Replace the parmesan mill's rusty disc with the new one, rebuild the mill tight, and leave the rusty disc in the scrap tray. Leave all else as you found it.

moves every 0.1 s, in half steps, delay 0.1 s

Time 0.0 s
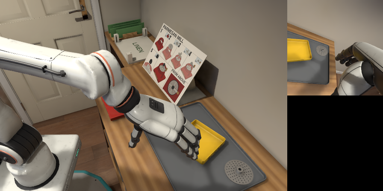C541 R507626344501600499600499498136t521485675i530648677m506649678r482650673l460647646e373563367

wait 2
Ri501500500m501500500r500485502l500497502
Ri503500500m502500500r501441491l502469509
Ri503500500m503500500r502417458l509424494
Rr503431425l510414454
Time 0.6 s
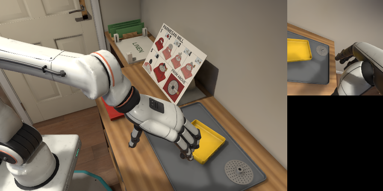C541 R507626344501600499600499498136t521485675i533648677m508649678r483588660l464608655e373563367

Rr502469435l506446436
Rl501487452
R500500500r501500492l499502479
Ri501498501r501500497l501502491
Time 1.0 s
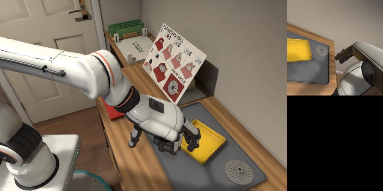C541 R507626344501600499600499498136t521484675i533648677m509649678r485557596l469555589e373563367

R495500510500504500500t500506501i501491501m500494500
R487500527500510500500t500511502i500486501m500488500l501500498
R477502550500518500500t500512501i500488500m500488500
R469504569500526500500t500512500i500490499m500488500
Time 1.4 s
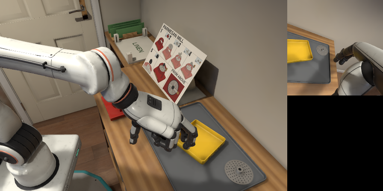C541 R504627350501600500600499490120t521495677i533634678m509638678r486557594l470555585e369563367

R465506583498530500500t500510500i500489500m500488500
R463506589498532502500t500511500i500488500m500488500
R462506593500534502500t500512500i500487500m500488500
R462506595502534502500t500510500i500488500m500488500
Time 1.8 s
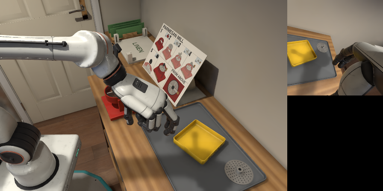C541 R496628368501600499594499466091t521509677i534619678m509623678r486557594l470555585e360565361

R459506600500536502500t500510500i500488500m500488500
R457508602500536502500t500510500i500488500m500488500
R459508600502536504500t500510500i500488500m500488500
R459508602502536504500t500510500i500488500m500488500
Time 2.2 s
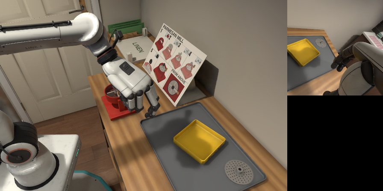C541 R487629390502600499581497442063t521522677i534604678m509607678r486557594l470555585e366564354

R459510602502536504500t500510500i500490500m500488500
R457510602501536506500t500510500i500495500m500494500
R457510602501536506500t500511500i500497500m500495500
R459510602501536506500t500503499i500497499m500497499
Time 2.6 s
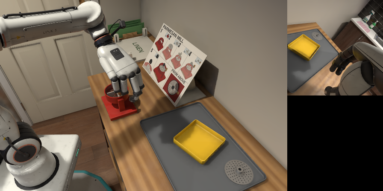C541 R478631412503600499562497421040t522534677i534595678m509597678r486557594l470555585e380562361

R460510598504536504500t501517496i499490498m500489497r500501497l501501497
R457508602504538504500t500503500i501500500m500498500r499500500l501500500
R457508602502538504500t501511498i499497499m500496499r500500499l500500499
R457510602501536506500t499495502i500505501m500504502r500500502l500499502
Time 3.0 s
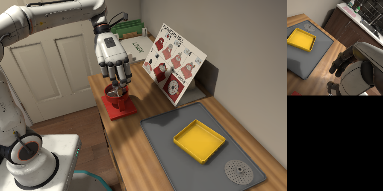C541 R469632434503600499537498407026t522543676i534590677m509591677r486557593l470556584e392563377

R460514594503536506500i500503501l500500501
R466518581504536504500
R473526564504536504500
R484532539504532504500
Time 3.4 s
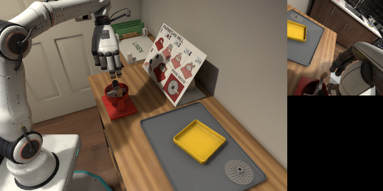C541 R461636451502600499511499401032t521540677i533593678m509593678r486557594l470555585e401569394

R494532516504526502500
R498524504504518502500
R498514500502510502500
hold
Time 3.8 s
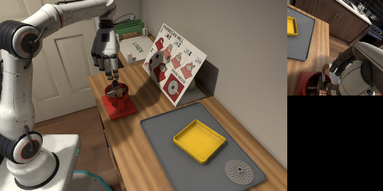C541 R460642454501600500496500400032t521540677i533593678m509593678r486557594l470555585e404571398

hold
hold
R500500498
R500502498
R496514502
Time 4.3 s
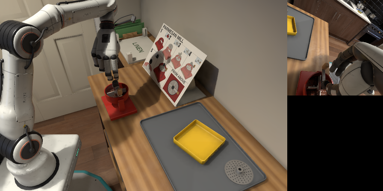C541 R460642454500600500496500400032t521540677i533593678m509593678r486557594l470555585e404571398

R493530505
R493538505
R496538502
R496536498
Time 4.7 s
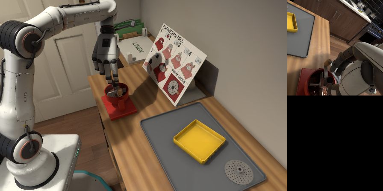C541 R459650455500600500496500400032t521540677i534593678m509593678r486557594l470555585e404572400

R498528498
R498516498
hold
hold
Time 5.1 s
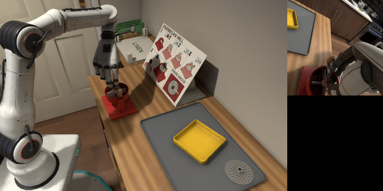C541 R459654455500600500496500400032t521540677i534593678m509593678r486557594l470555585e404572400

hold
R500498498
hold
hold
R500496496
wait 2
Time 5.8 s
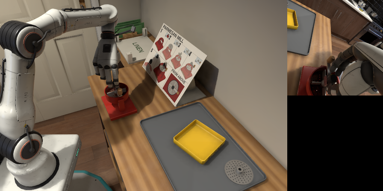C541 R459654455500600500496500400032t521540677i534593678m509593678r486557594l470555585e404572400

hold
Rt500506500i500495500m500495500
hold
Rt500506500i500494500m500494500
Rt500500499i500494500m500494500
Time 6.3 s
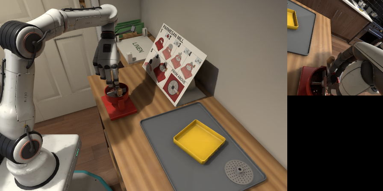C541 R459654455500600500496500400025t521542677i534589678m509589678r486557594l470555585e404572400

Ri500494500m500498500
Ri500494499m500500499
Rt501513497i499496498m500495497r500500498l501500499
Rt502524494i498493497m500490496r500500496l501500496
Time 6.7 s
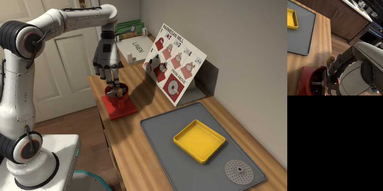C541 R459654455500600500496500400022t521542676i534584678m509587678r486557594l470556585e404572400

Rt502525494i498492497m500489496r500500496
Rt502523494r500500496l501501496
R498500496500484500500t502525492i498489496m499488495r500500496l501501496
R498500496500450502500t503527491i498488496m499486494r500500496
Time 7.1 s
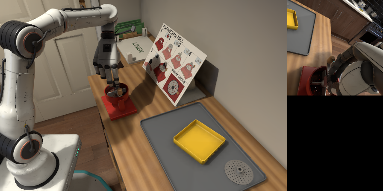C541 R459654455500600500501500400020t522544677i534584678m509586678r486557588l470556579e404571399

R498500496500422500500t503530490i498486495m499485494r500501496l500501497
R500500496500412498500t500530490m500487495r499501496l500501497
R502500496500410498500t496530489m500489495r499501496l500501497
R502500496500412500500t493530490r499501496l500501497
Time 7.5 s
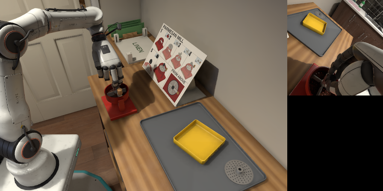C541 R459653455499600500558500419017t529545677i534584678m508582677r486558583l470558575e394565387

R500500496500410500500
R500500496502410498500t492529489m500491496r500502498l500501498
R501502494502412498500
R499502494502414498500
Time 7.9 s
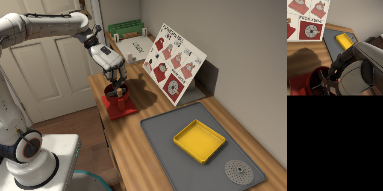C541 R459653455499600499596501473017t526545677i534583678m508584677r486559580l469559573e386562368

R501502494502414500500t493529489m500489495r499502499
R501502492502418500500
R501504492504426500500
R501504492504440500500
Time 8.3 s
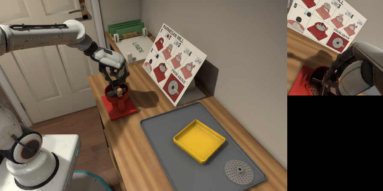C541 R459653456499600499594501534017t524546676i535583678m509585677r485561580l469559572e378563355

R501504492502450500500
R501504492502454500500t495527490
R503504492504456500500
R503504492504458500500
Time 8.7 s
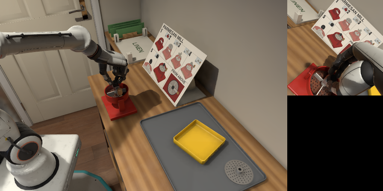C541 R458653455500600499576501565016t522547676i535583678m509586678r485561580l469559572e374563352

R503506494502458500500
R503506494502460500500
R503506494502458502500
R505504494502456502500t497526491m499485494
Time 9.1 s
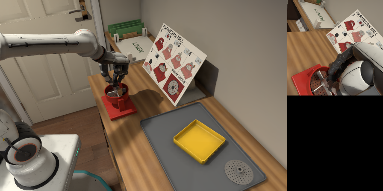C541 R458653455501600499551500586016t521547676i535583678m509586678r485561580l469559572e374563355

R504504496502456502500
R504504496502454502500
R504504496502450502500
R504504496502444502500
